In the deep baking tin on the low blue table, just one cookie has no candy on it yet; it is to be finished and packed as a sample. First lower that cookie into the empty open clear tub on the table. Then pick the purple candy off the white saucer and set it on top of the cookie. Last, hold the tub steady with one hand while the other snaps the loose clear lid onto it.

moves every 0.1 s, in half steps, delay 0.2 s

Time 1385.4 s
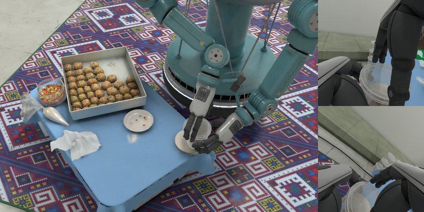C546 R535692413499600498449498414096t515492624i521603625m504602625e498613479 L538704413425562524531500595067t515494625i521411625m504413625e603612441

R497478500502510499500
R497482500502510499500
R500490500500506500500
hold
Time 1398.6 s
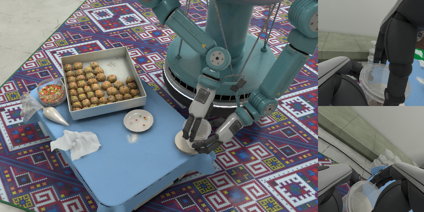C546 R535694413499600499444498417083t515498625i521596626m504596625e500613478 L538704413425562524531500595069t515495624i521409625m505412625e604612441

Lt500501500i500499500m500499500
Lt500502500i500498500m500498500
Lt500503500i500498500m500497500
Lt500503500i500497500m500496500
Lt500509500i500492500m500491500
Li500493500m500491500
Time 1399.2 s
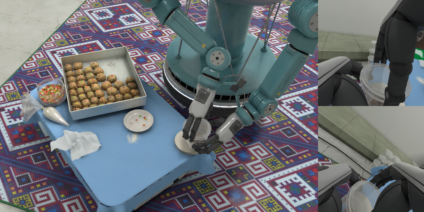C546 R535694413499600498444498417083t515498625i521596626m504596625e500613478 L538704413425562524531500595074t515497624i521407625m504409625e604612441

Rt499507500i501496500 Li500496500
hold
hold
hold
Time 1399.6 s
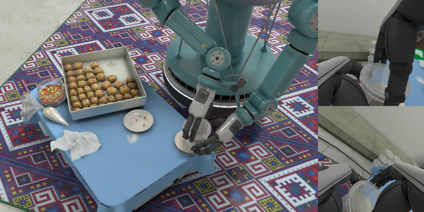C546 R535694413499600499444498417083t514498624i522596626m504596625e500613478 L538704413425562524531500595090t515505624i521400625m504401625e604612441

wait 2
R500498500
R500496500
R500494500t501507501i499496501
R500490500
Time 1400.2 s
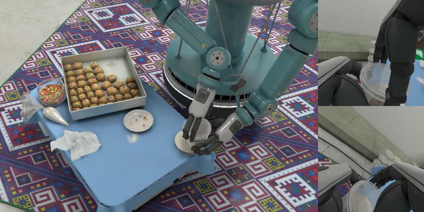C546 R535693413499600498444498417083t514498624i522596625m504596625e500613478 L538704413425562524531500595090t515506624i521400625m504401625e604612441

R500488500
R500490500 L504500499
R500492500 L508500497
R500492500 L512500496
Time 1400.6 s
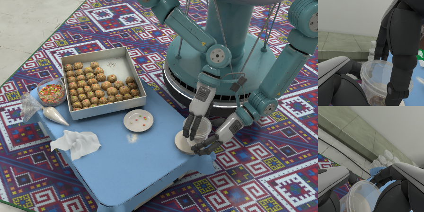C546 R535691413499600498444498417083t515498624i521596626m504596625e499613479 L538704413425562524531500595090t515506624i521400625m504401625e604612441

R500494500 L512500496
L519500496
R500500500 L525498494
L537500493
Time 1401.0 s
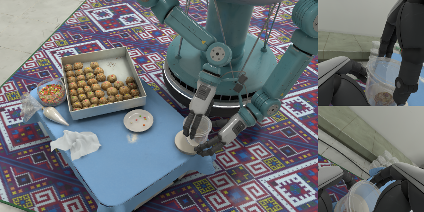C546 R535690413499600499444498417083t515498624i521596626m504596625e499614479 L541704412425562524531500595090t515506624i521401625m504401625e608612441

L546500491
L549498492
L550496493
L549496496
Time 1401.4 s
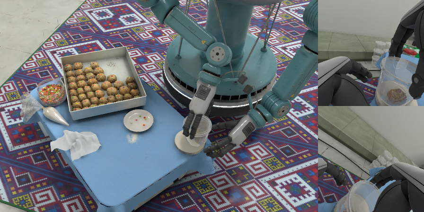C546 R535690413499600499444498418083t515498624i521596626m504596625e499614479 L550704410425562524531500595090t515506624i521401625m504401625e617612440

L546496499
L534496500
L523498501
L510498500
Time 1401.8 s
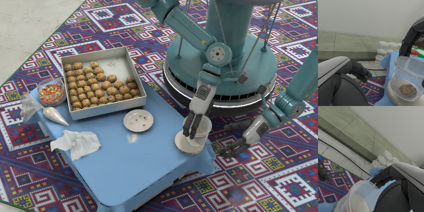C546 R535690413499600499444498417083t515498624i521596626m504596625e499614479 L559703410425562524531500595090t515506624i521401625m504401625e625612440

L504500499
hold
hold
R497498500
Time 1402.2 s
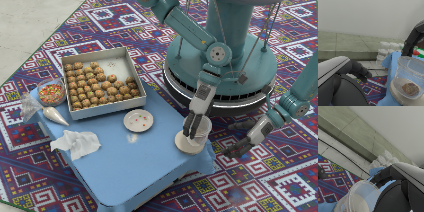C546 R535690413499600499444498417083t515498624i521596626m504596625e499614479 L560703410425562524531500595090t515506624i521401625m504401625e627611440

R493498498
R489500495
R487500492
R483500490
R482500489
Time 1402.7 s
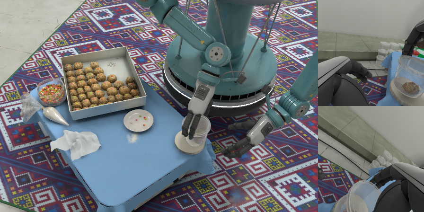C546 R533690412499600499444498417083t515498624i521596626m504596625e497614479 L560703410425562524531500595090t515506624i521401625m504401625e626611440

R478500487
R474500484
R471500484t502507501
R471500484
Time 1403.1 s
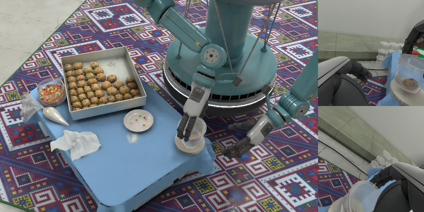C546 R529690410499600499444498417083t515498624i521596626m504596625e495613478 L560703410425562524531500595090t515506624i521401625m504401625e626611440

R468500484
R468500484
R470500482t499507501
R470498482
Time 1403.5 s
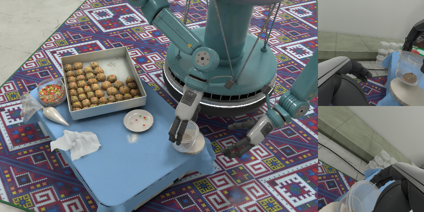C546 R522690406499600499444498417083t516498624i521596626m504596625e491613477 L560703410425562524531500595090t515506624i521401625m504401625e626611440

R468500484
R468500484
R470500482e481494487
R467500482
